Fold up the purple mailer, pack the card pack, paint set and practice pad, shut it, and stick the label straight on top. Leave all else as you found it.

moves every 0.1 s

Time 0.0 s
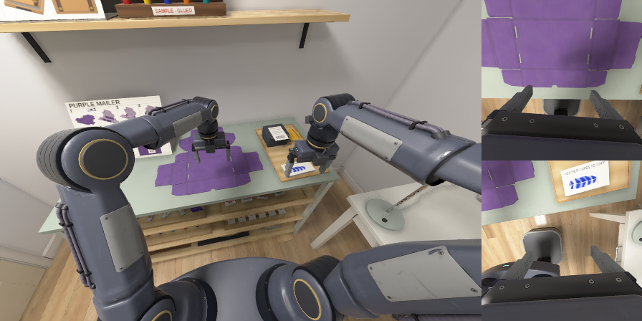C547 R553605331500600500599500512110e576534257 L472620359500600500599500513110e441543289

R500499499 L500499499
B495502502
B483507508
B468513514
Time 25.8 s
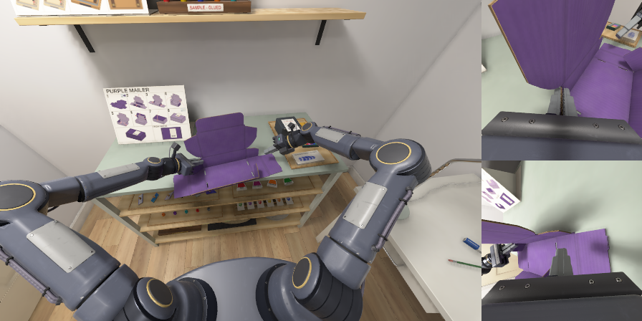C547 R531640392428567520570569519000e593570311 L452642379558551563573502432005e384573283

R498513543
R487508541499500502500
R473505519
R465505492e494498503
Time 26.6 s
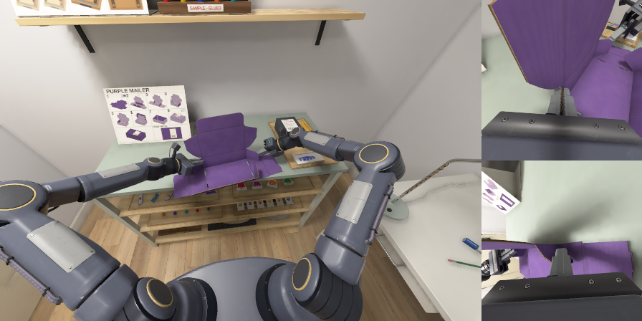C547 R519647392426565519567572518000e592576316 L452643379558551563573502432005e384573283

R469508465
R459507479
R453505497
R457503512
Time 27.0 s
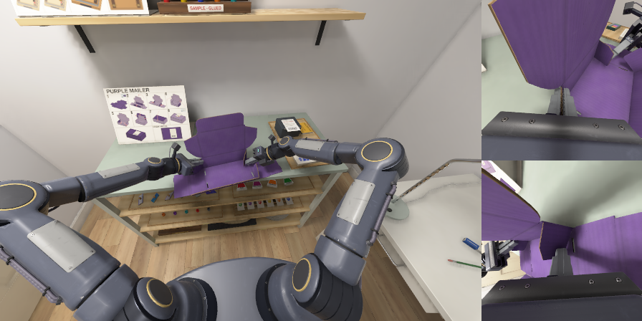C547 R505650383426565518567572518000e588573317 L452643379558551563573502432005e385573283

R472501512
R490500505
hold
hold
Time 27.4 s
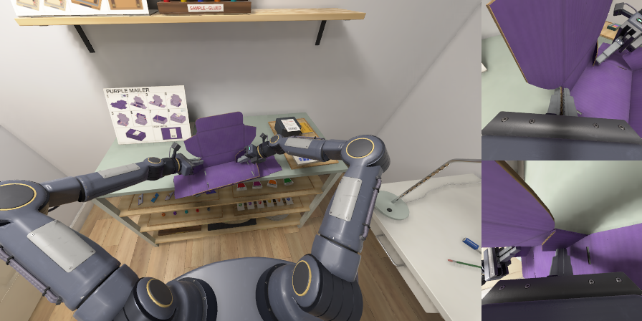C547 R497650386426565518567572518000e583575321 L452643379558551563573502432005e385573283

hold
R502498498
R512489492
R522479486
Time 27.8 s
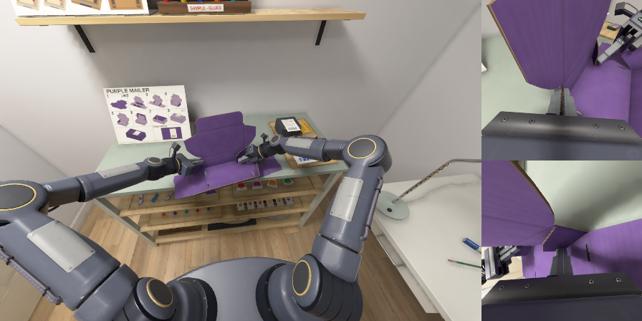C547 R499649385426565518567572518000e584573319 L452643379558551563573501432005e385573283

R526470486502500497500
R523468490503501493500
R519469491505501486500
R517472492507502481500
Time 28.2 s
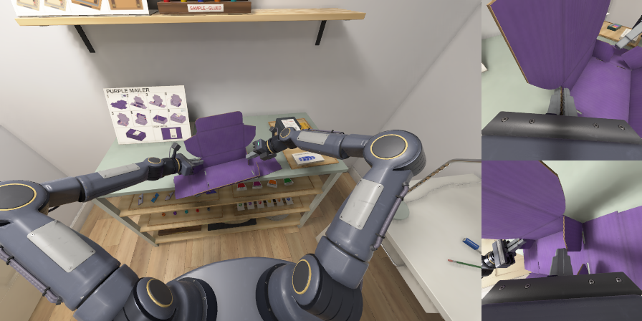C547 R508637381433571522574564520000e585560309 L452643379558551564573502432005e384573283

R510481494506501486500
hold
R502501500500500499500
hold
